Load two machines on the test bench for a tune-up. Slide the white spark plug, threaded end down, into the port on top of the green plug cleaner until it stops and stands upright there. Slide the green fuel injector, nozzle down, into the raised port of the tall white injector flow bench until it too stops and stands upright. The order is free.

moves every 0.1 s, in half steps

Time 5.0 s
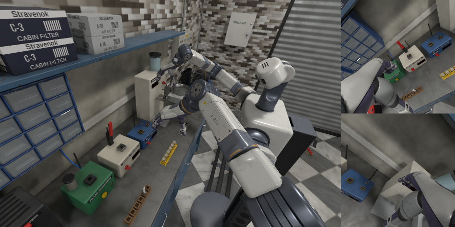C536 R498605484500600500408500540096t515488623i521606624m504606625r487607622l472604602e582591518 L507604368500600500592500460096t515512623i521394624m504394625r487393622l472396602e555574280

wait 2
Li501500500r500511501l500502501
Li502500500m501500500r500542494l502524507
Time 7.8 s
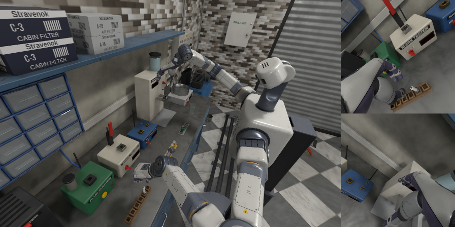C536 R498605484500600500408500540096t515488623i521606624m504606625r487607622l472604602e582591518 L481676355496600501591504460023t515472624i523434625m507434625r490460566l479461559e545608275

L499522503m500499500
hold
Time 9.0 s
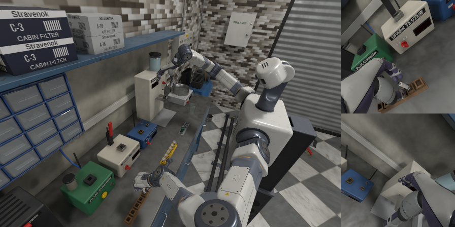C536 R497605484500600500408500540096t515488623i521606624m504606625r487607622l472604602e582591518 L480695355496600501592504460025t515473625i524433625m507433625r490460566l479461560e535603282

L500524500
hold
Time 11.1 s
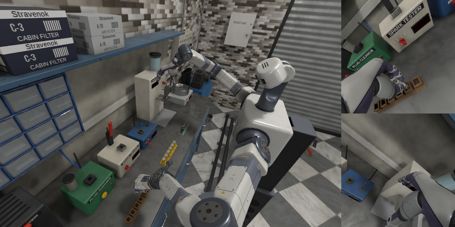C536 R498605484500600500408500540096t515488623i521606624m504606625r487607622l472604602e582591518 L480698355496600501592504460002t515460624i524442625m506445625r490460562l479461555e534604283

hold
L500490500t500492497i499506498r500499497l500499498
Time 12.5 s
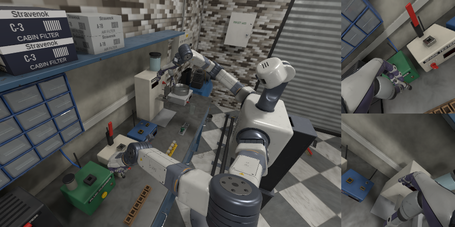C536 R498605484500600500408500540096t515488623i521606624m504606625r487607622l472604602e582591518 L455654352496600501592504460001t515460624i524442625m506445625r490458557l478459552e538583286

L381486486t500491497i498507498m500504498r500499499l500499499
L383496487t500489497
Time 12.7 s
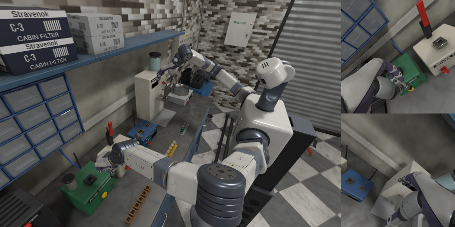C536 R498605484500600500408500540096t515488623i521606624m504606625r487607622l472604602e582591518 L443653350497600501592504460001t515460624i524442625m506446625r490457556l478458551e532581292

L392502486i498508498
L407510487
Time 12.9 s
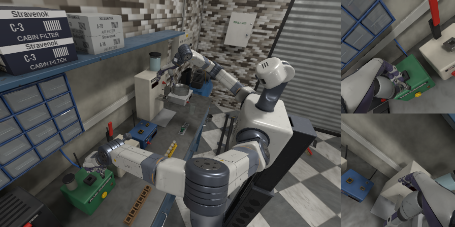C536 R497605484500600500408500540096t515488623i521606624m504606625r487607622l472604602e582591518 L436653350497600501591504460001t514460624i523442625m506446625r490457556l478458551e526583297

L429520489t501489496i499508497
L452524493
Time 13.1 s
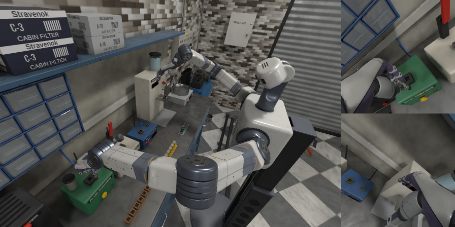C536 R497605484500600500408500540096t515488623i521606624m504606625r487607622l472604602e582591518 L427655348497600501592504460001t514460624i524443625m506446625r490457556l478458551e522585301

L473522496
L486514497t501491497i498506498
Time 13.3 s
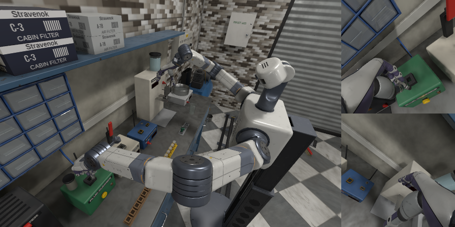C536 R497605484500600500408500540096t515488623i521606624m504606625r487607622l472604602e582591518 L425657348496600501591504460001t514460624i524443625m506446625r490457556l478458551e520587303

Lt500492498m500502499
hold
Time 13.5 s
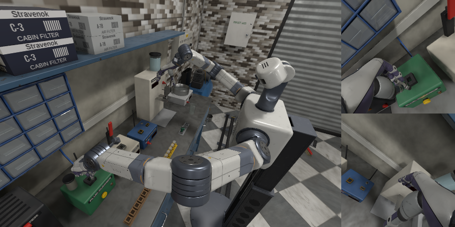C536 R497605484500600500408500540096t515488623i521606624m504606625r487607622l472604602e582591518 L424658348496600501592504460002t514461625i524442625m506445625r490457556l478458551e519588303

L502500499501500502500
Lt501492497
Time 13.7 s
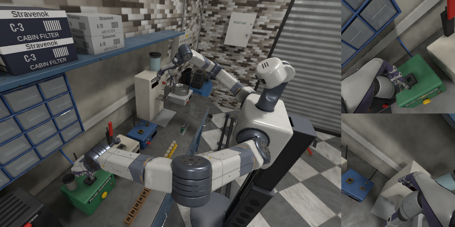C536 R498605484500600500408500540096t515488623i521606624m504606625r487607622l472604602e582591518 L424658348496600502591505460002t514460625i523442625m506445625r490457556l478458551e519588303

hold
L496500501
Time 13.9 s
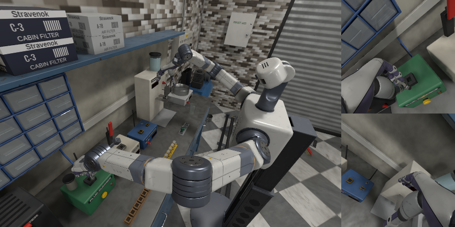C536 R497605484500600500408500540096t515488623i521606624m504606625r487607622l472604602e582591518 L424658348496600502591505460002t514460624i523442625m506445625r490457556l478458551e520588303

L487500510
L476502516
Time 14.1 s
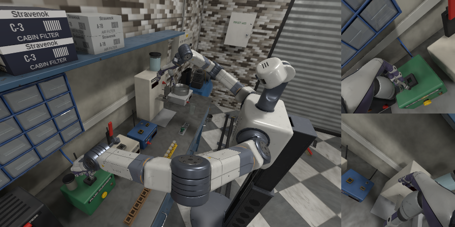C536 R498605484500600500408500540096t515488623i521606624m504606625r487607622l472604602e582591518 L423658349495600502591505460002t514460624i523442625m506445625r490457556l478458551e519588303

L469504521
L469506519
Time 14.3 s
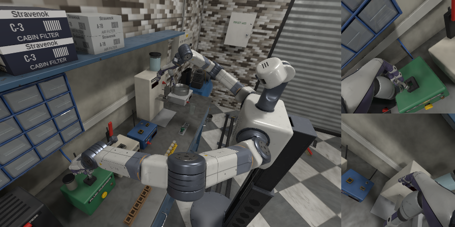C536 R498605484500600500408500540096t515488623i521606624m504606625r487607622l472604602e582591518 L420658350496600502591505460002t514460624i523442625m506445625r490457556l478458551e517589306

L476506516
L485506510
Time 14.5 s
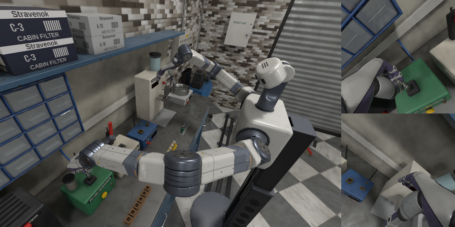C536 R497605484500600500408500540096t515488623i521606624m504606625r487607622l472604602e582591518 L418659352496600502591505460002t514460624i523442625m506445625r490457556l478458551e515590309

L493504505
hold
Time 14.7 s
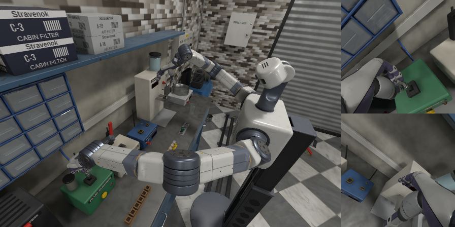C536 R497605484500600500408500540096t515488623i521606624m504606625r487607622l472604602e582591518 L417659352496600502592505460002t514460624i523442625m506445625r490457556l478458551e514591310

L500500500
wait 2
L500502500
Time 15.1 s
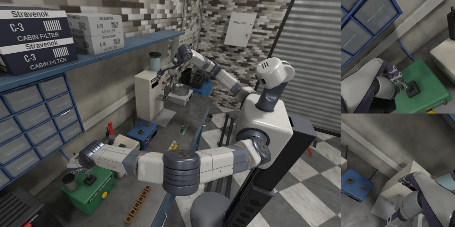C536 R497605484500600500408500540096t515488623i521606624m504606625r487607622l472604602e582591518 L417659352496600502591505460002t514460624i523442625m506445625r490457556l478458551e514591310

L502506499
L502510499
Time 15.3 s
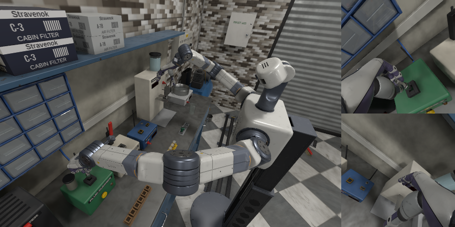C536 R497605484500600500408500540096t515488623i521606624m504606625r487607622l472604602e582591518 L417660352495600502591505460002t514460624i523442625m506445625r490457556l478458551e514591310

L501512497
L499514498
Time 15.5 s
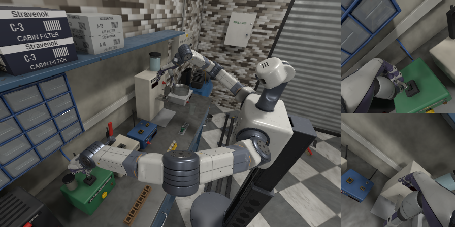C536 R498605484500600500408500540096t515488623i521606624m504606625r487607622l472604602e582591518 L417661352496600502591505460002t514460624i523442625m506445625r490457556l478458551e514591310

L500514500
L500514500
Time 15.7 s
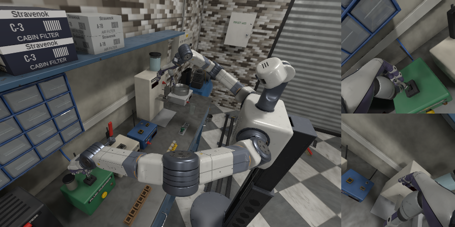C536 R498605484500600500408500540096t515488623i521606624m504606625r487607622l472604602e582591518 L417662352495600502592505460001t514460624i523442625m506445625r490457556l478458551e514592310

L500500500t501491497i499507497m500503498
Lm500503499
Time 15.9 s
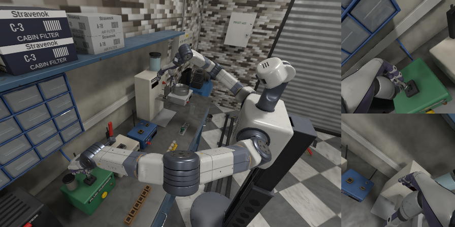C536 R498605484500600500408500540096t515488623i521606624m504606625r487607622l472604602e582591518 L417661352495600502592505460001t514460624i524442625m506445625r490457556l478458551e514592310

hold
hold
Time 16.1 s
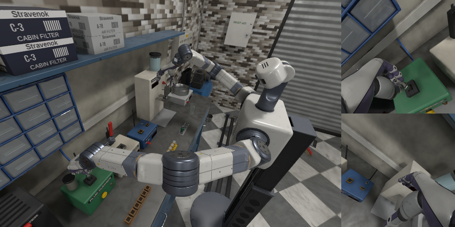C536 R497605484500600500408500540096t515488623i521606624m504606625r487607622l472604602e582591518 L417662352495600502592505460001t514460624i524442625m506445625r490457556l478458551e514592310

hold
hold
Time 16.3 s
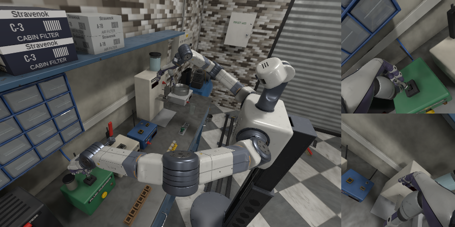C536 R498605484500600500408500540096t515488623i521606624m504606625r487607622l472604602e582591518 L417662352496600502592505460001t514460624i524442625m506445625r490457556l478458551e514592310

Lt501493498i498506498
L501498502
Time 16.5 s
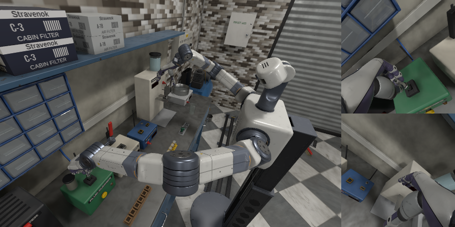C536 R498605484500600500408500540096t515488623i521606624m504606625r487607622l472604602e582591518 L417662352495600502592505460001t514460624i524442625m506445625r490457556l478458551e514592310

L501496502
L501498502
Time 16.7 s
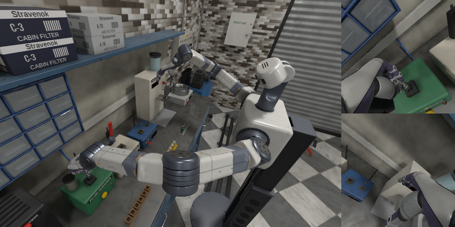C536 R497605484500600500408500540096t515488623i521606624m504606625r487607622l472604602e582591518 L417661352496600502591505460002t514461624i523442625m506445625r490457556l478458551e514592310

L500500500
L500504500
